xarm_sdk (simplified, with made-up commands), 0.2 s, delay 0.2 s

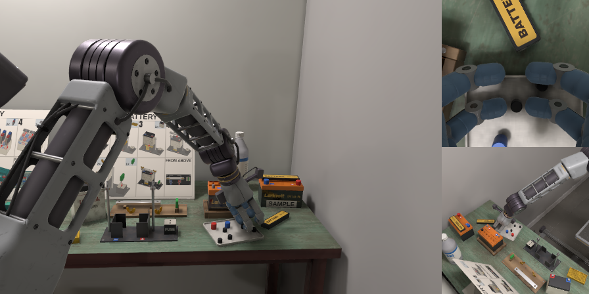R 750 552 15, 42 12 -90, 29 -96 0, 17, tips 18 -16 130, 18 17 131, -18 17 131, -18 -16 130. Camera 565 -303 454, 11 96 -25, 99 -10 4
arm.set_servo_cartesian([750.3, 551.6, 14.8, 179.9, -26.0, 16.7])
arm.set_gripper_position(111)
arm.move_thumb(18.4, -15.9, 130.4)
arm.move_index(18.4, 16.6, 130.8)
arm.move_middle(-18.4, 16.6, 130.5)
arm.move_ring(-18.4, -16.3, 130.5)

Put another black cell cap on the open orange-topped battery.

arm.set_servo_cartesian([750.3, 551.6, 10.0, 179.9, -26.1, 16.7])
arm.set_gripper_position(55)
arm.move_thumb(18.4, -11.9, 130.4)
arm.move_index(18.4, 11.5, 130.8)
arm.move_middle(-18.4, 11.8, 130.6)
arm.move_ring(-18.4, -12.1, 131.1)
